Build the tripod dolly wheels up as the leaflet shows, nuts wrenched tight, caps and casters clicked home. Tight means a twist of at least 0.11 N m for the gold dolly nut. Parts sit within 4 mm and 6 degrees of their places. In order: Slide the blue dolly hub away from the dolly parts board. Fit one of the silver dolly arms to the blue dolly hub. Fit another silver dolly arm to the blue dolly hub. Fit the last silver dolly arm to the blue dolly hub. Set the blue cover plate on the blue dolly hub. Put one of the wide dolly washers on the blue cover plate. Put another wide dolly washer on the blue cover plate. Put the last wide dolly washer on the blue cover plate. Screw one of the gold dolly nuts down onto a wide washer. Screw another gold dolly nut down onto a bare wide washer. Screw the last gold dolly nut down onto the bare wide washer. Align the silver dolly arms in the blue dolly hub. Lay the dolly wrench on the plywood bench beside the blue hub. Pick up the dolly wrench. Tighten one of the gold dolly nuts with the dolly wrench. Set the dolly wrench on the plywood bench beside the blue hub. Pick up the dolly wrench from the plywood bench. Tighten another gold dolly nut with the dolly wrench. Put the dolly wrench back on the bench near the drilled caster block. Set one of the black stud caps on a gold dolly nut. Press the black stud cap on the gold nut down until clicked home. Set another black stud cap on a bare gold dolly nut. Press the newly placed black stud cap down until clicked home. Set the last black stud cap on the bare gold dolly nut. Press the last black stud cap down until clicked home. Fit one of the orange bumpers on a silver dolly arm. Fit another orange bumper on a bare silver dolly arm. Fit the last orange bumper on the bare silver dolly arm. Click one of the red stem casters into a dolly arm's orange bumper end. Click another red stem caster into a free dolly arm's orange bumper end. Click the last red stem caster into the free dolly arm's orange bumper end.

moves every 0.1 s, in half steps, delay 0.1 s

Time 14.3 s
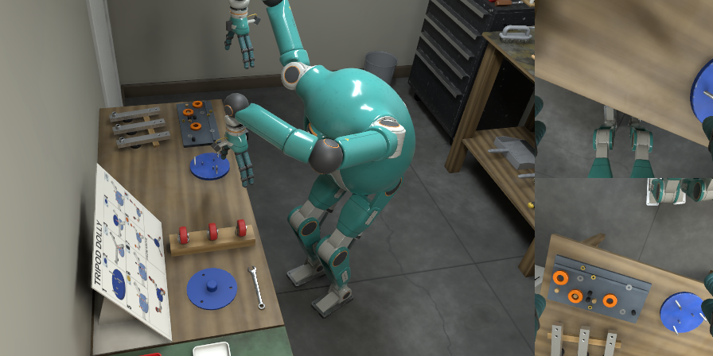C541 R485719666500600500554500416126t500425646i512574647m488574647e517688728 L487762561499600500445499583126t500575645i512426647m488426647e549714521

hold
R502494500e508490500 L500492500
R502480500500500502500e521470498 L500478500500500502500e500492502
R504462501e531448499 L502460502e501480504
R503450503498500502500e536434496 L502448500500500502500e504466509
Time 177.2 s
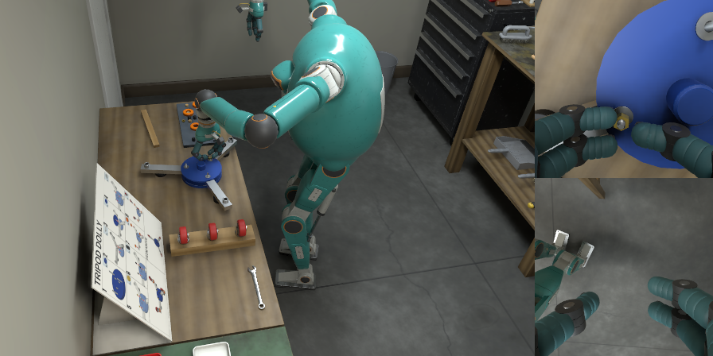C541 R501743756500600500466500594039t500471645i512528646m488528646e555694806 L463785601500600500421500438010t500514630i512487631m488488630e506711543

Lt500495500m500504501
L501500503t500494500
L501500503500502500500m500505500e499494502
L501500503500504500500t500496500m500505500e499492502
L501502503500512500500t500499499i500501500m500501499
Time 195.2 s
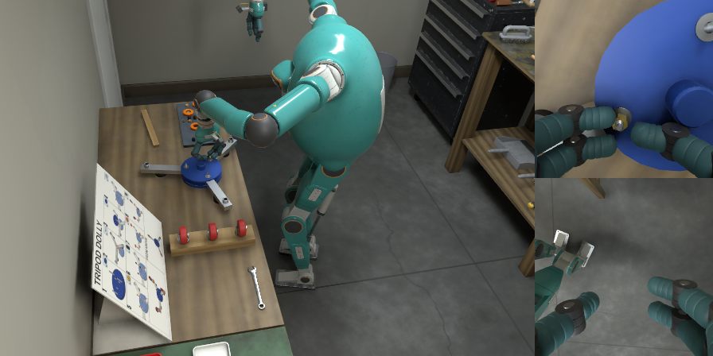C541 R501743756500600500466500594039t500471645i512528646m488528646e555694806 L463785601501600500421501438010t500514629i512486631m488488630e506711543

Lt500496500i500502498m500504500
L498500504499502502500t500495500i500501499m500505500
L498500505
L498498505499504502500t500496500m500505500
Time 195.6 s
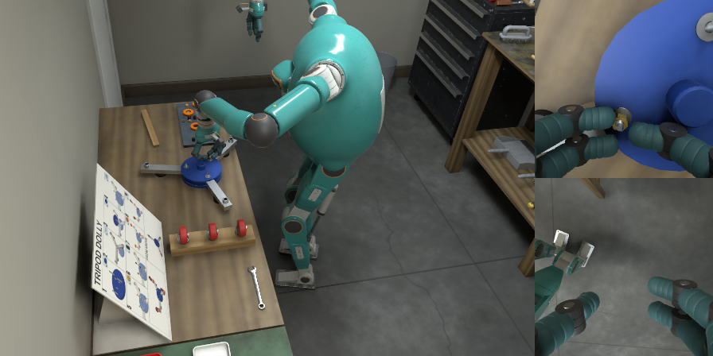C541 R501743756500600500466500594039t500471645i512528646m488528646e555694806 L463785601500600500421500438006t500511629i512486631m488490630e506711543

L501500503500514500500t500501500m500499500
L504500502500552500500t500499499i500503499m500501499
L504500502500590500500t500498497i500504498m500501498
L504500502502610501500t500499498i500503499m500502499
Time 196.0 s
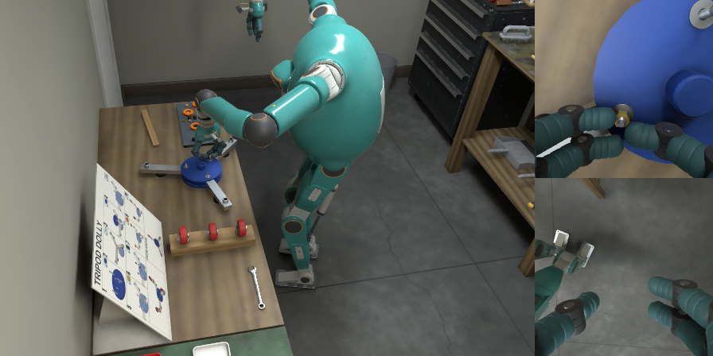C541 R501743756500600500466500594039t500471645i512528646m488528646e555694806 L463785602500600500412500453003t500510629i512486630m488492630e505711543

L506500501502614501500t500498498i500504498m500502499
L505500498500614500500t500498499e503490497
L505500498500614500500t500497499i500505498m500502500
L504500495500614500500
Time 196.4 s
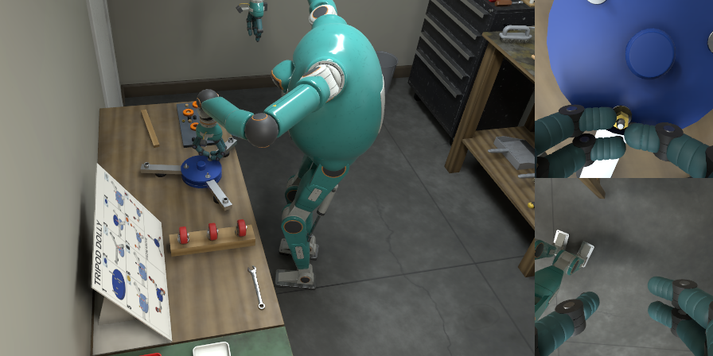C541 R501743756500600500466500594039t500471645i512528646m488528646e555694806 L464785602500600500405500533002t500509628i512487630m488494629e506710543

L504500495502614501500t500496498i500506497m500502499
L503500493502614501500t500495498i500507497m500502499
L501502492500606500500t500494497m500502499
L501502494500566500500m500502499
